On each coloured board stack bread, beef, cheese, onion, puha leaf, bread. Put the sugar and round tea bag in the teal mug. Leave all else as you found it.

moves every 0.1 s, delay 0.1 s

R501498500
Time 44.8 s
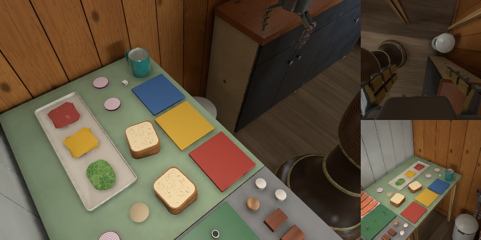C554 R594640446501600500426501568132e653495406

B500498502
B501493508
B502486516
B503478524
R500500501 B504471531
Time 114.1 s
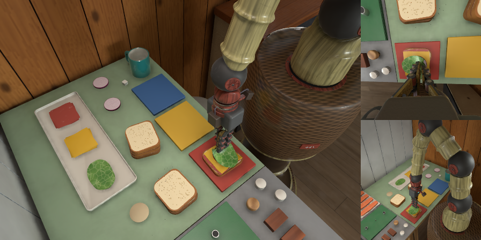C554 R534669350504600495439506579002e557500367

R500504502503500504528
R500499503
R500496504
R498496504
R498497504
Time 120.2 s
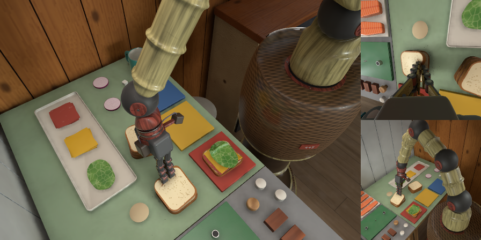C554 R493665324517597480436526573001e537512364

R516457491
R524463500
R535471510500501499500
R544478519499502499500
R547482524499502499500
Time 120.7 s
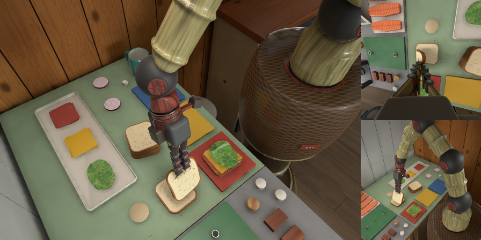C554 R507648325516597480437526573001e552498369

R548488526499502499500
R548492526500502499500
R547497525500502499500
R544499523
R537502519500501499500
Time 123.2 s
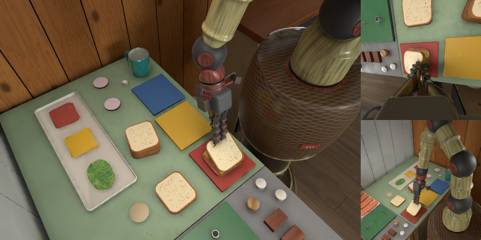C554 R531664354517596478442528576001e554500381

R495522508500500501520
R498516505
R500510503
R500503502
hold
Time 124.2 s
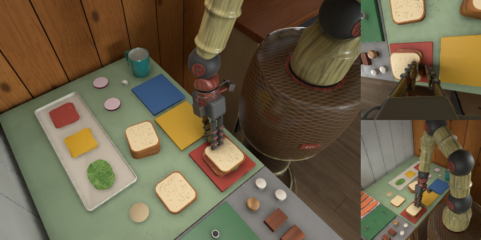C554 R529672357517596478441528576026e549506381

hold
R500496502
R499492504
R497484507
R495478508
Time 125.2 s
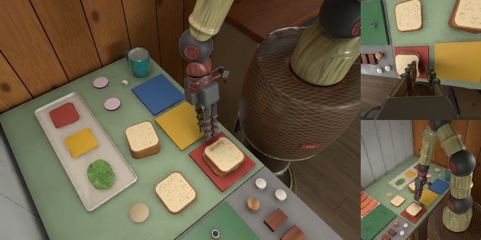C554 R520660356517596479441527576026e552500382

R463506466499498500500
R462505465499498500500
R462504466499498500500
R464504467499498501500
R467504471499498501500
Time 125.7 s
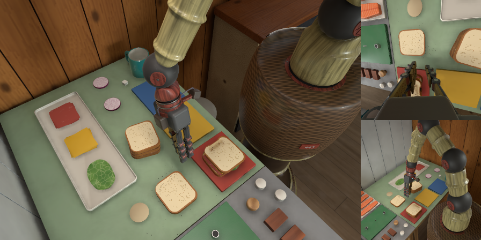C554 R498664336518596479438528573026e540509372

R473503475
R478502481499499501500
R486500488
R493499494
R497498497
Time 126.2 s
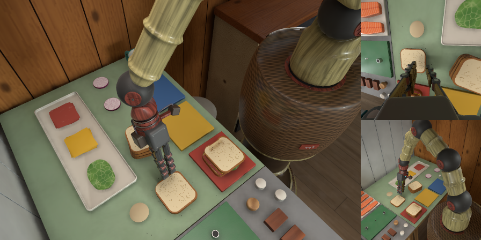C554 R490666329518596479437528572026e535514367

R499499499500500500500
hold
hold
hold
hold
R502502501
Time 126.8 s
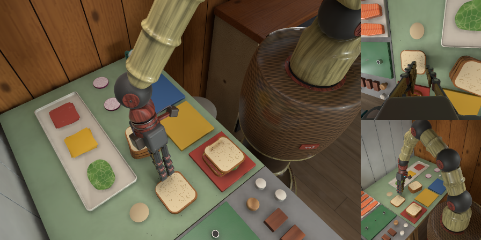C554 R490666328518596479437528572026e534515367

R502508501500502500500
R504517502500504500500
R505524502500505500500
R504526502
R503524501500501501481
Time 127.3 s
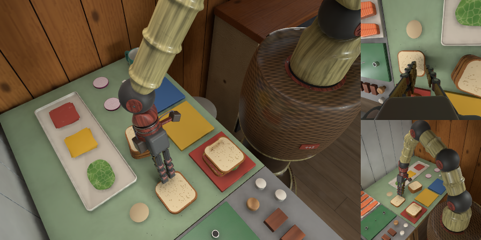C554 R491674328518596479440528575026e531520365

R501517501
R502511501
R500503501
R501501501499500500500
hold
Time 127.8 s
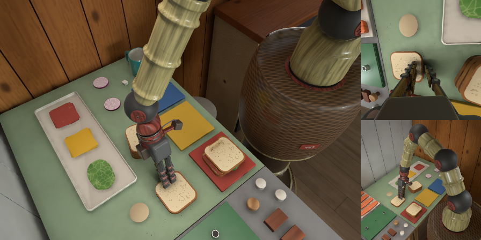C554 R491681329517596479440527575022e529524364

hold
hold
R501498501500500500497
hold
hold
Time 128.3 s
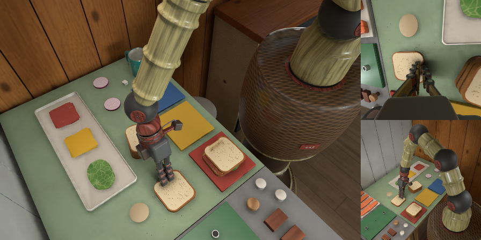C554 R491681328517596478440528575002e529524364

hold
hold
hold
R502495500
R503490499
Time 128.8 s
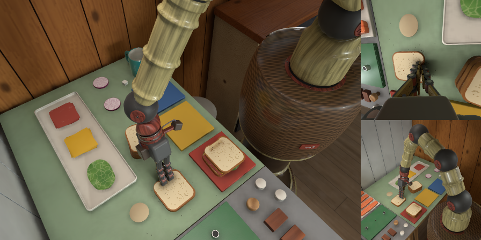C554 R491681328517596478440528575001e529524364

R505481496
R507473493
R509464489
R512458488
R512454489
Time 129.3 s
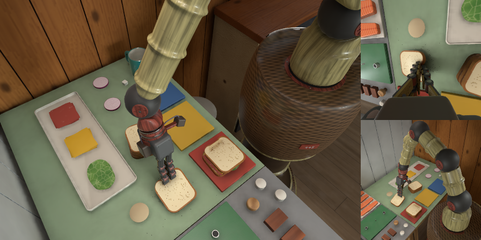C554 R494669325517596478440528575001e537514364

R512454494
R512457510
R511461528
R511464543500501499500
R511468548
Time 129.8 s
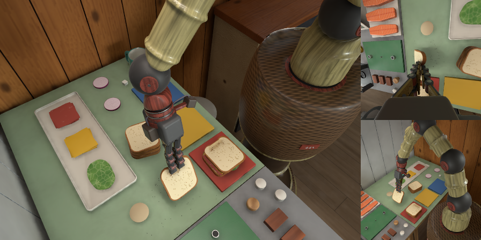C554 R500648329516596478440528575001e550499373

R512478552
R511488555501500500500
R512500556
R511509555501501500500
R511518552
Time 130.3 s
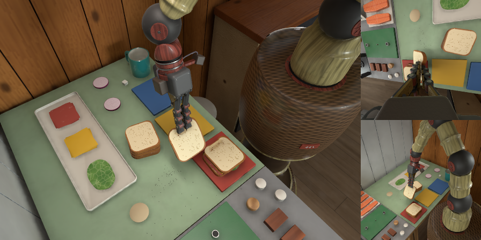C554 R505642358516596477442528576001e557493387

R510522547
R509522539
R507518530
R505512521
R504507513
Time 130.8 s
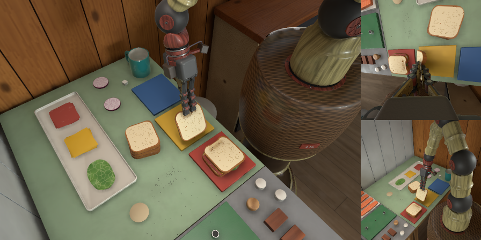C554 R509652374516596477442528577001e553497394

R502502507
R501500503
hold
hold
hold
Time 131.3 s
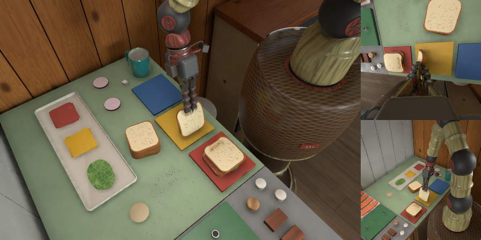C554 R509653377516596478442527577001e552497394

hold
hold
R501502501
R501506502
R498511506
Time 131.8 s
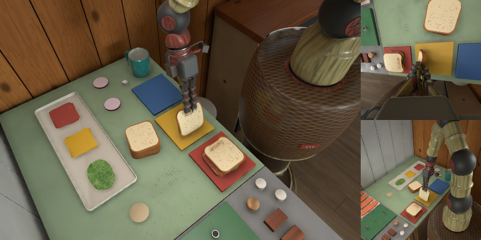C554 R509654377516596478442527577001e551498394

R494513512
R490515517
R487515520500499500500
R487517520
R488520518
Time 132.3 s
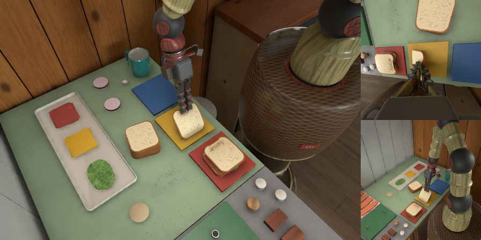C554 R504662383517596478442528576001e543505399

R490522515
R492524513
R494524510
R497523507500500501520
R498516504
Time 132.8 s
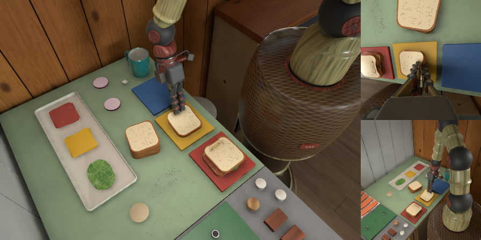C554 R500674390517596478441528576001e533514402

R499510503
hold
hold
hold
R502500499
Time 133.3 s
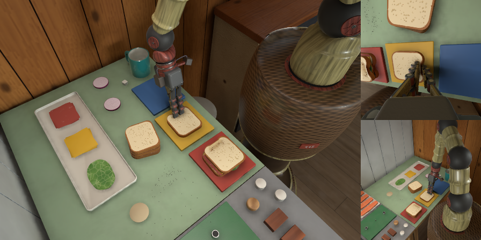C554 R499678391516596478441528576016e532516403

hold
hold
hold
hold
hold
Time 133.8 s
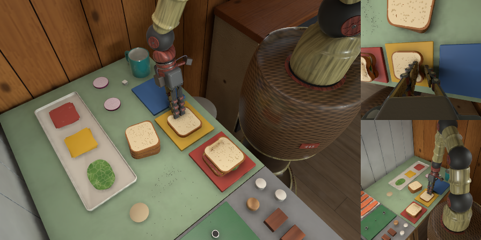C554 R499678391516596478441527576025e532516403

R501496501
R500491503
R497482506
R494475508
R489472509501502500500
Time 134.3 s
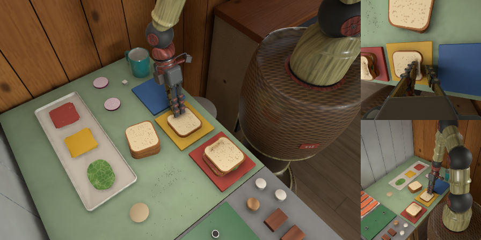C554 R498673393516596478441528576026e535513404

R485476508501505499500
R476486505502510499500
R466494502503514500500
R461499500503518499500
R457499500504520500500
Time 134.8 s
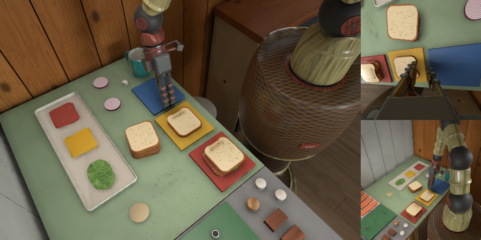C554 R486666395514597479454525585026e533512404

R458500500504520500500
R458499499504520500500
R458499500504520500500
R457499500504520501500
R457500500504520501500
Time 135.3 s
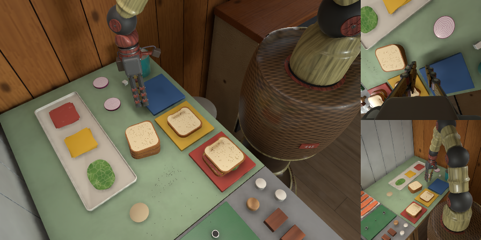C554 R463666395508598482487519597026e524519403

R457499500504520500500
R457499500503520500500
R457499500503520500500
R458500501504520501500
R458499501504519501500
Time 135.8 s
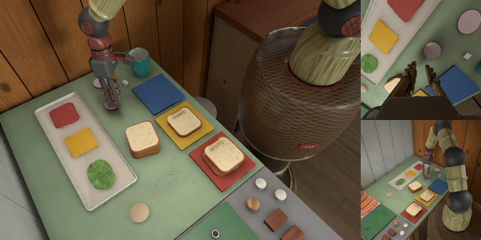C554 R441667395504599487522512597026e515528401

R458499500504520500500
R457499500504520500500
R457500500504520500500
R458500500504520501500
R459499501504519501500
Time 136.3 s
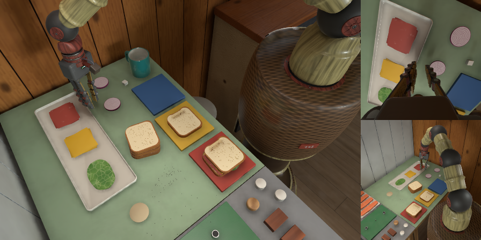C554 R416668395501600494557504582026e506543398

R462499501504518501500
R468499501503515501500
R475499500502512501500
R484498500502508501500
R491498500501505501500
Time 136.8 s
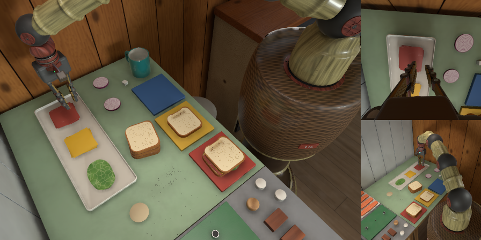C554 R401668395500600499574500567026e499559396

R497498500
R499498501500501500500
hold
R501499500
hold
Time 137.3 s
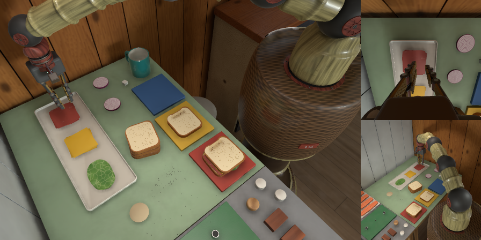C554 R399668395500600500577500564026e498562396

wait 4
R502498500
hold
hold
R502501500
R502506500500501500500
R503514500500502500500
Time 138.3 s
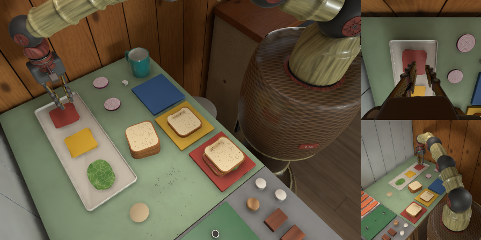C554 R399669395500600500577500564026e498562396

R503520500500502501500
R503521500
R502518500500501500500
R502512500
R502509500
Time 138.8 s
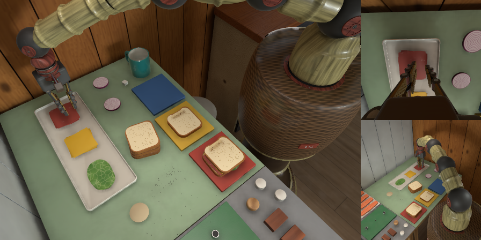C554 R400679395500600500578500562026e497569396

hold
hold
R502501501
hold
hold
R502501500500500500490
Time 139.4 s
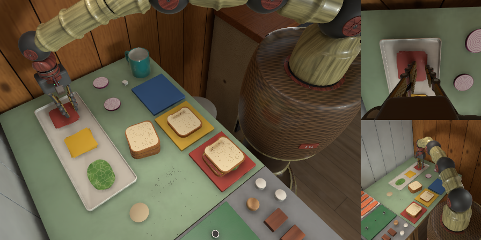C554 R400680395500600500578500562026e497570396

R502502500500500500490
R502502500500500500490
hold
R503502501500500500490
R503501501500500500492
R503501501500500500493
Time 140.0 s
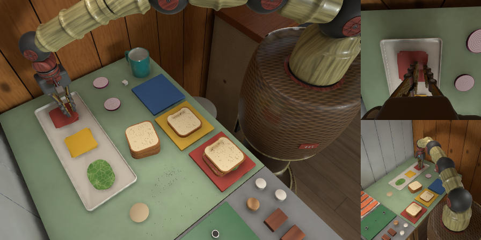C554 R399680395500600500578501562009e497569396

hold
hold
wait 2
R502495500
R501490499
R499479498
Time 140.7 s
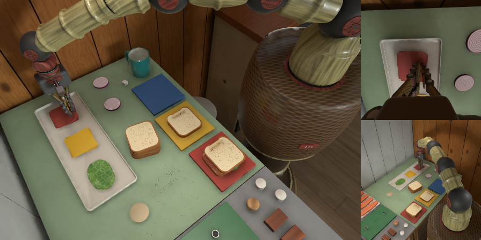C554 R399679395500600500578500562003e497569396

R498468497500500500495
R496457496
R498452496
R501447497501499500500
R505442499501498500500
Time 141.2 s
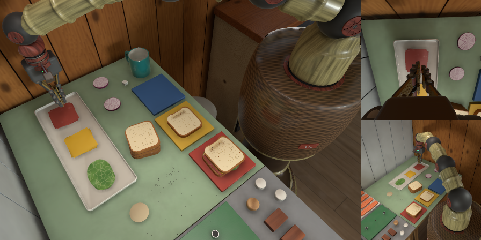C554 R398660393499600500578500563000e499558395

R510440500501497499500
R515442500501496499500
R518456500502495499500
R513477501501496499500
hold
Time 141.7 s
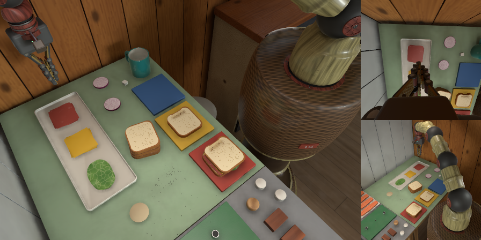C554 R404636393499600502574499568000e506539394

hold
R500500500500500500500
R502497500
hold
hold
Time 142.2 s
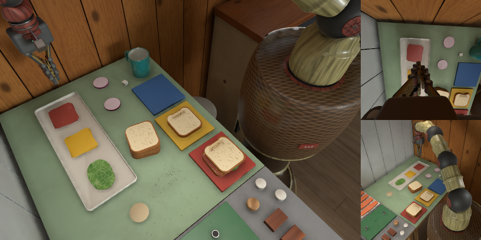C554 R403637393500600502573499568000e506540394

hold
R501499501500500500526
R501502501
R501505501
R500514501500501500500
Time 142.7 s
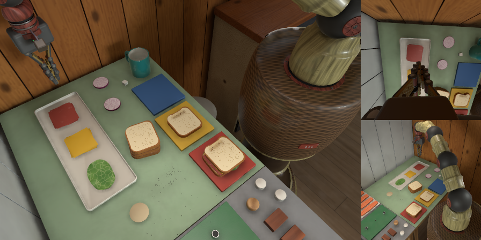C554 R403638393500600502573498568002e505540394

R498521501499502500500
R496532502499503500500
R495538503499503501500
R495542503499503501500
R495540503499503501500
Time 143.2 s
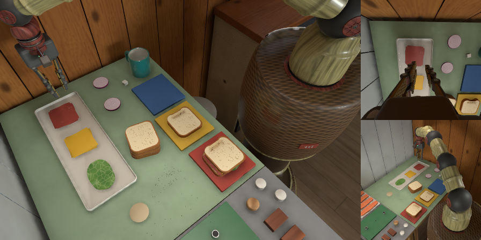C554 R401655394500600501576499565026e501552395

R497534502
R497527502500502501500
R499516501
R500509501499501500500
R501502500
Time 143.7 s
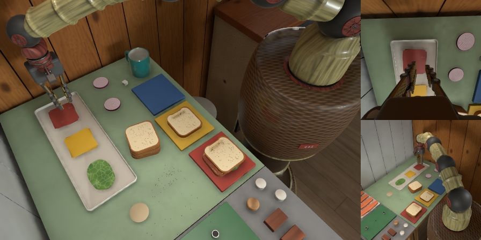C554 R399668394500600500578500562026e498562395

R502501501
hold
hold
R501498500
hold
hold
